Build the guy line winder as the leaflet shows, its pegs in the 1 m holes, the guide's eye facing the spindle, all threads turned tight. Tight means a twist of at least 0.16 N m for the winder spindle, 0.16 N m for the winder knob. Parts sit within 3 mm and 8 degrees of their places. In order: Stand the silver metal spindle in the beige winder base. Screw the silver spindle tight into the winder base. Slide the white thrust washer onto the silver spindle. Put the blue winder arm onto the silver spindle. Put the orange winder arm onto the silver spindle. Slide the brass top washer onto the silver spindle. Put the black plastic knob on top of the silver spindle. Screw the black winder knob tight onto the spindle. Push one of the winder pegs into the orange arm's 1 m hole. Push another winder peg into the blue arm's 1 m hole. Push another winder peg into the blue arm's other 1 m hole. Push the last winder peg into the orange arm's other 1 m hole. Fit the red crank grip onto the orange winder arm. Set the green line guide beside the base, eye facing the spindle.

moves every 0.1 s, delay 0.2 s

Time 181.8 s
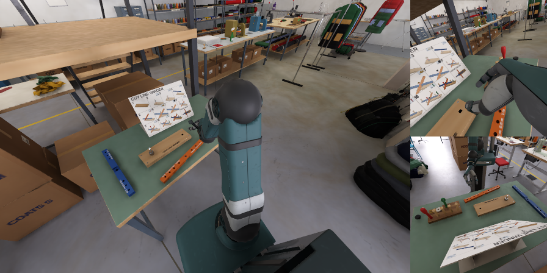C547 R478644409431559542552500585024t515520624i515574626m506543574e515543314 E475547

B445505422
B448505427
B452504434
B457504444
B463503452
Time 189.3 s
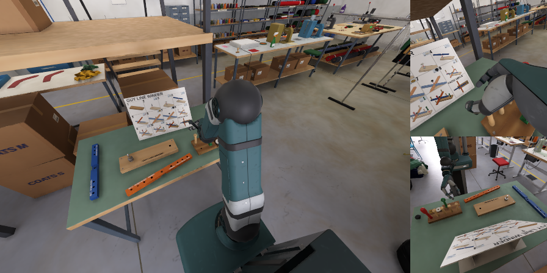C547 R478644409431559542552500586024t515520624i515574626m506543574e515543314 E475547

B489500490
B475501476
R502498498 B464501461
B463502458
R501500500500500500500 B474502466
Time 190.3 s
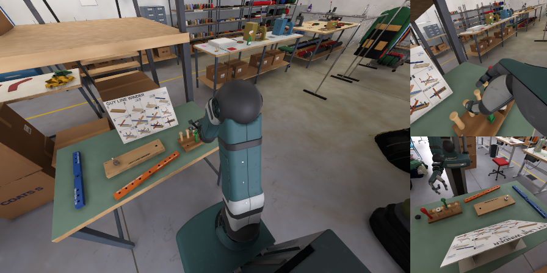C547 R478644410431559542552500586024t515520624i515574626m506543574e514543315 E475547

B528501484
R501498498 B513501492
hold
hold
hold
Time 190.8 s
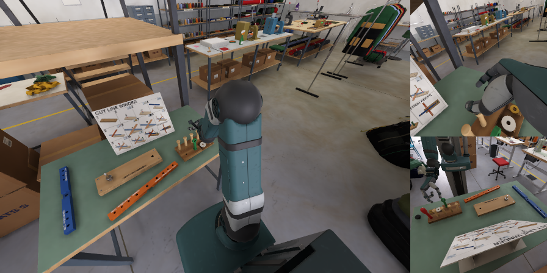C547 R478644409431559542552500586024t515520624i515574626m506543574e515543314 E475547

hold
hold
hold
hold
B500500500
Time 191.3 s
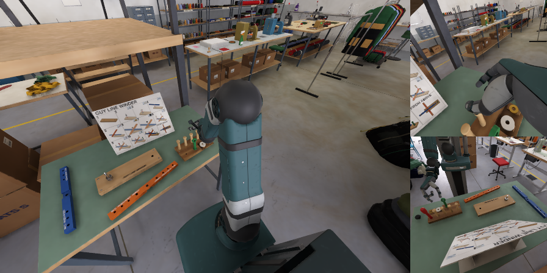C547 R478644409431559542552500586024t515520624i515574626m506543574e515543314 E475547

R503501499499499496500
R506502498498497492500t500499500i500501500
R509501497497496489500
R511498497496494486500
R512496497495493485500t500499500
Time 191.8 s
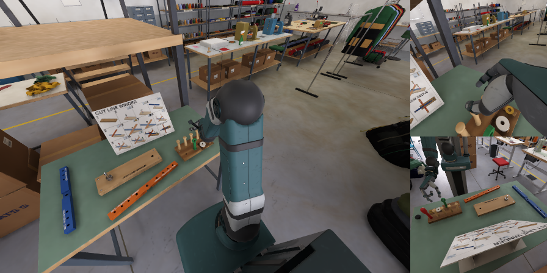C547 R480645408436567538548497587024t515519624i515575626m506543574e516542312 E475547

R512496496495493485500t500498500i500501500
R512497496495492485500
R513498497494492485500i500502500
R513502497494492486500i500501500
R512507497494491486500t500499500i500501500
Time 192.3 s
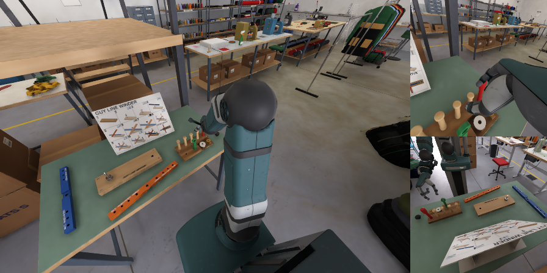C547 R488644406453585523534494594027t515518624i515576626m506543574e518540306 E475547

R512518498494491487500
R511530498494491488500t500499500i500501500
R509540498495492490500
R508545498496493492500
R506543498497495495500
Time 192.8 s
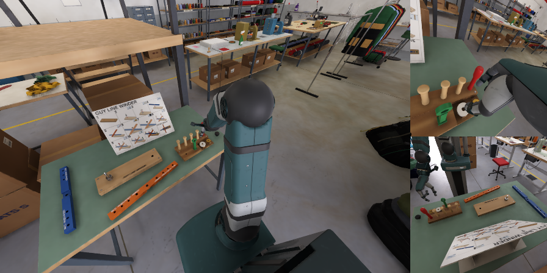C547 R494657404472596507517498599028t515517624i515577626m506543574e518543314 E475547

R504537499498497497500
R502527500
R500517500500499499500
R500508500
hold
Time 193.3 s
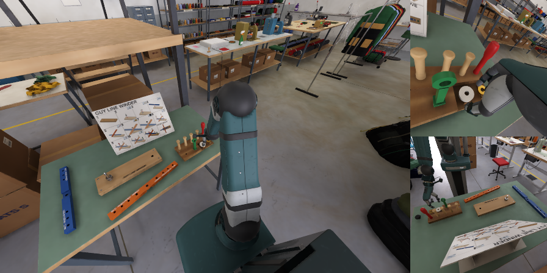C547 R496675403478597502511501599029t515517624i515577626m506543574e516550326 E475547

hold
hold
R498502504501501501500
R497506508501502502500
R497510509500503503500
R497512508
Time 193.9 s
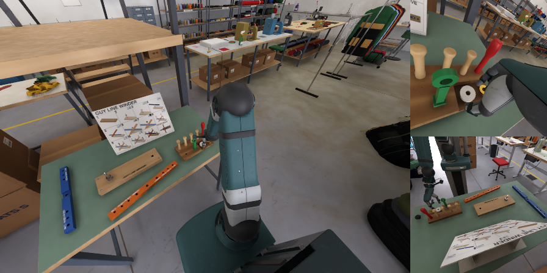C547 R495676405476597503513500599029t515517624i515577626m506543574e516551329 E475547

R497513505501501501500
R498513502
R499512501
R499509500500500500500
R500506500
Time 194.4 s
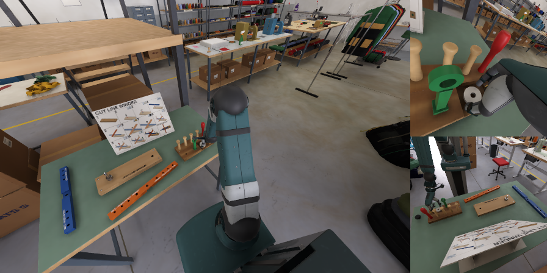C547 R494683407474597504515500599029t515517624i515577626m506543574e514556335 E475547

R500502500
hold
Rt501505500i500495500
hold
Ri500494500
Rt500499500i500498500
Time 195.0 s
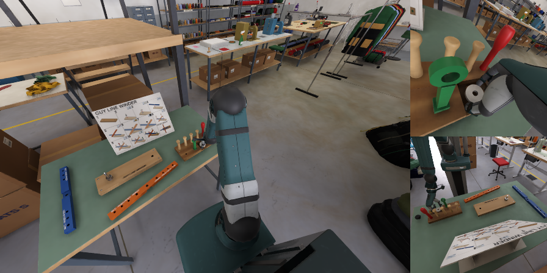C547 R494685407474597504515500599026t515519624i515575626m506543574e514557336 E475547

Rt500503500i500495499m500500499
Rt501508499i501491498m500500497
Rt501511498i501490498
Rm500500497
Rt501511498i501490498m500500497
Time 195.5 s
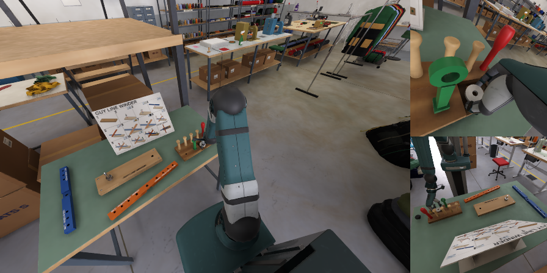C547 R494685407474597504515500599023t515520624i515572625m506544572e514557336 E475547

Rm500500497
Rm500500497
R500498500m500500497
R500492500
R500484500m500500497
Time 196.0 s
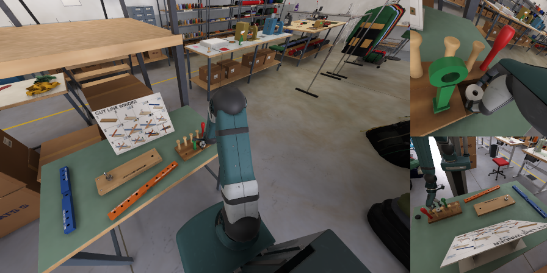C547 R494685407474597504515500599022t515521624i515572625m506544568e514557335 E475547

R497473497
R494465494500499500500
R491457491500498500500t500510498m500501498
R488452490499497500500
R486450489499496500500
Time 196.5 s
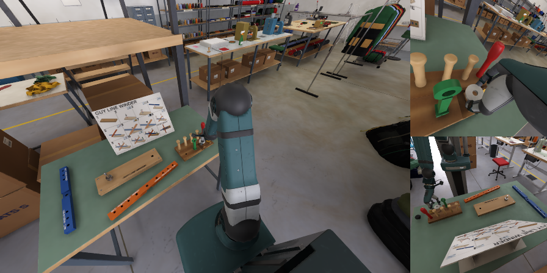C547 R492671406474596504513500599022t515521624i515572625m506544564e515548323 E475547

R486449488500496500500
R486449488500496500500
R485450488499496500500
R482452486499495500500
R478455483500494500500
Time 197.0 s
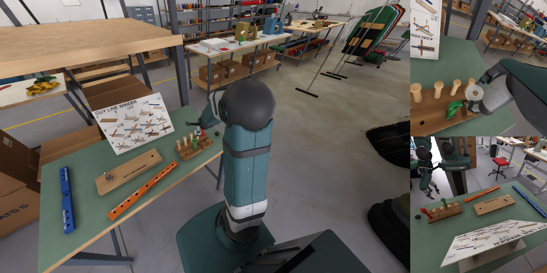C547 R485644400474597502507499600022t514521624i515572625m506545563e518538301 E475547

R471462478500493500500
R465472473499491500500
R460482470499489500500
R456490469500488500500
R453496468500487500500
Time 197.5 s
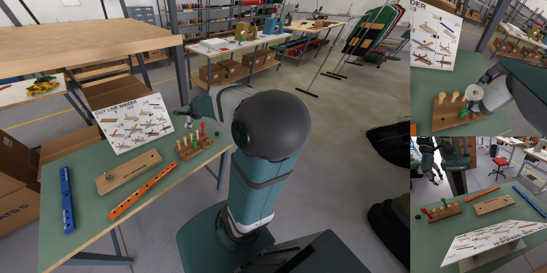C547 R471624388474597499493500600022t514521624i515572625m506545563e521535286 E475547

R452499469499487500500t502510498
R451500470499487501500
R449500471500487501500
R448501472500487501500
R448501474499488501500
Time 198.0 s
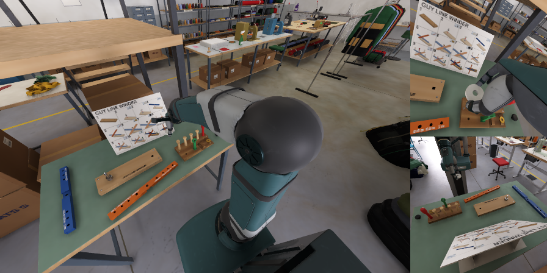C547 R448622372476597492470500595022t515521624i515572625m506545563e520535285 E475547

R447501475499488500500
R447501477500488500500
R446501478500489501500
R445502479500490501500
R445504480500491501500
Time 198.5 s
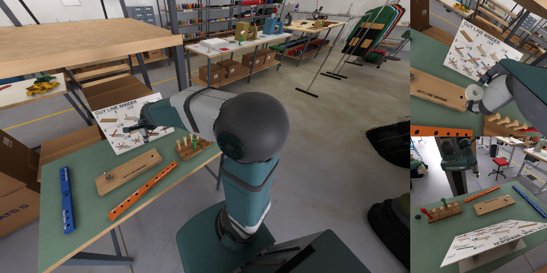C547 R421621359479597487449500586022t515521624i515572625m506545563e510537291 E475547

R446506481500491501500
R447509483500492501500
R448514484500493501500
R452525486500494501500
R458534488500495501500
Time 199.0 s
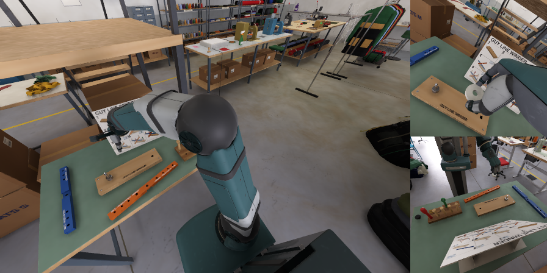C547 R393624350481597483436500576022t515521624i515572625m506545563e493543297 E475547

R464541490500496501500
R468545492500496501500
R470547493500497501500
R472547493500497501500
R477544494500497501500
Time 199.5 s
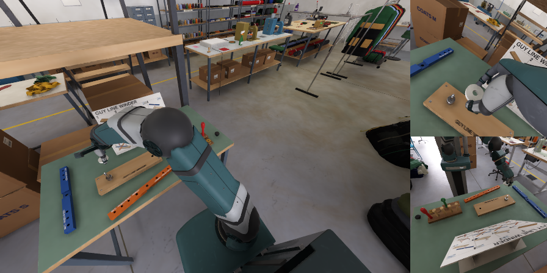C547 R373644344482597481429501570022t515521624i515572625m506545563e475555302 E475547

R483539496
R491530498
R498520500
R501510500
hold
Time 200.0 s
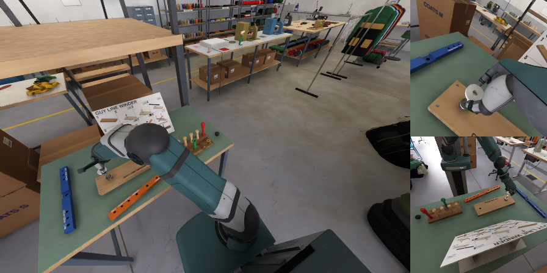C547 R364663342483597481427501568022t515521624i515572625m506545563e465566305 E475547

hold
hold
R500501500
R501503500
R501505500501499500500
R501506500
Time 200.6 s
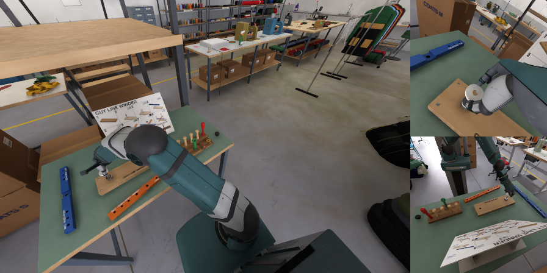C547 R364665342482596481427500568022t515521624i515572625m506545563e464566305 E475547

R500505500500500500500
R500505500
R501505500
R501506500
R500506500
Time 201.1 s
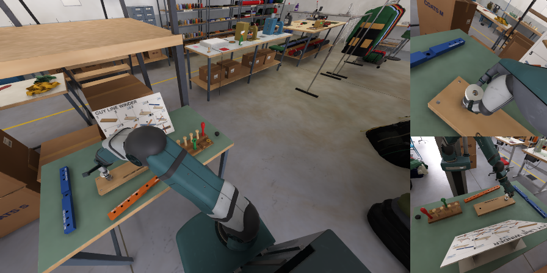C547 R365668342482597481426500568022t515521624i515572625m506545563e463567306 E475547

R500506500
R500506500
R500505500
R500505500
R500505500
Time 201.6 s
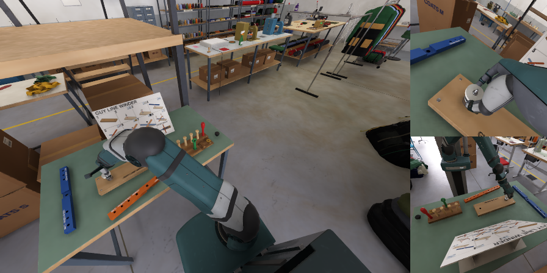C547 R365671342483597481426500568022t515521624i515572625m506545563e462569306 E475547

R501505500
R501505500
R500506501
R500506500
R500505500
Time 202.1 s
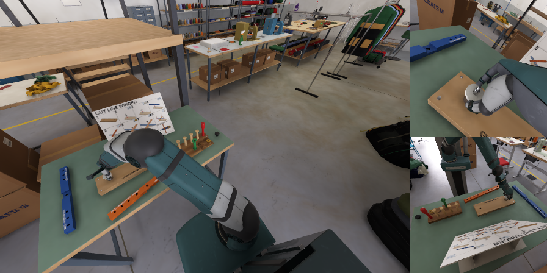C547 R365674342482597481426500568022t515521624i515572625m506545563e461571307 E475547

R500504500
R500504500
hold
hold
Rt501509499i501491499
